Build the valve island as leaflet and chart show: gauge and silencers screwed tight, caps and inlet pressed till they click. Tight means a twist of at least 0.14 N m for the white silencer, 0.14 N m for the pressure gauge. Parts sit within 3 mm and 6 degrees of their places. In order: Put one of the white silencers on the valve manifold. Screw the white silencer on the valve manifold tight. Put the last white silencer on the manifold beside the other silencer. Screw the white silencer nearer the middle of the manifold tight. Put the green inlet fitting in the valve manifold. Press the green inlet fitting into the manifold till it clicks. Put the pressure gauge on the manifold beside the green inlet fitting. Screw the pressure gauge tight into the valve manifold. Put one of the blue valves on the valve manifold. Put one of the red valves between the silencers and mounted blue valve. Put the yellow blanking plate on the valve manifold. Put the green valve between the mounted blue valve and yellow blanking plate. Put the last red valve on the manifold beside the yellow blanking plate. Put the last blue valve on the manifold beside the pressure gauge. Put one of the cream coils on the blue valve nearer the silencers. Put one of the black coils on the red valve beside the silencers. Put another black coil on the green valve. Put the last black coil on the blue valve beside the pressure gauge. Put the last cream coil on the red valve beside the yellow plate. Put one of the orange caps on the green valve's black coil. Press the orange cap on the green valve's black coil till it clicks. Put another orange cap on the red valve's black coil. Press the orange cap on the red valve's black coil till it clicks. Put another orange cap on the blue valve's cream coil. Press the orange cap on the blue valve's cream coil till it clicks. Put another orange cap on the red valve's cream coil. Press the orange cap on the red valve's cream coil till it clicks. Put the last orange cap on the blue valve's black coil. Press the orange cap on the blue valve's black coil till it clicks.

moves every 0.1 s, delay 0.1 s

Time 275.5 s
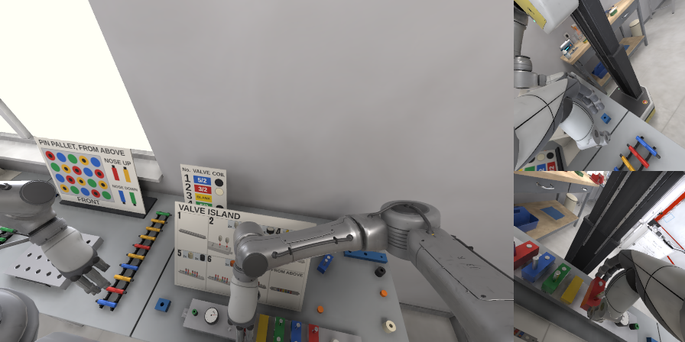C543 R493667284501600500481500402058t512513634i526587636m507587635r489547560e578597307 L395640301500600500416500554045t514480634i526419636m506419635r489456571e352523267 E511543

Rt501523497
R501502499t501523497
Rt501523497
Rt501523497
Rt501523497
Rt501523497
Rt501523497
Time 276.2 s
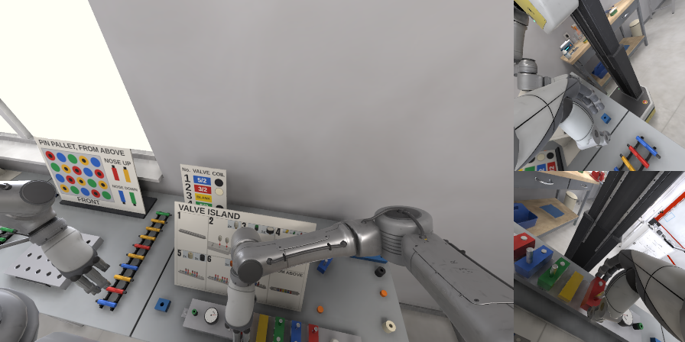C543 R492670284500600500480500402058t512513634i526587636m507587635r489547560e577599306 L395640301500600500416500554045t514480634i526419636m506419635r489456571e352523267 E511543

R501499498t501523497
Rt501523497
Rt501523497
Rt501523497
Rt501523497
R501500498t501523497
R501502498499500500500t501523497
R501503497t501523497
R501504498t501523497
R501505498t501523497
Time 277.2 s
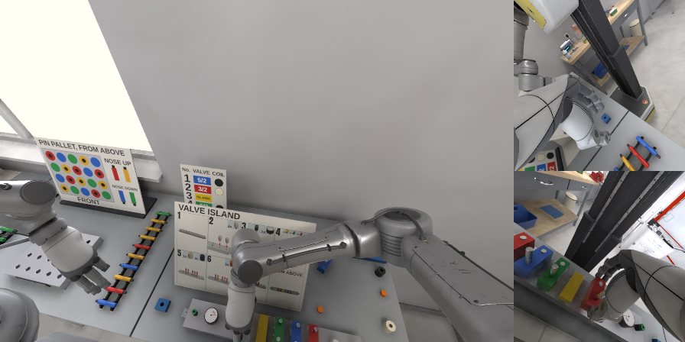C543 R492672283500600499480499402058t512513634i526587636m507587635r489547560e577600306 L395640301500600500416500554045t514480634i526419636m506419635r489456571e352523267 E511543

R501505499t501523497
R501505499t501523497
R501505499t501523497
R500505499t501523497
R500504499t501523497
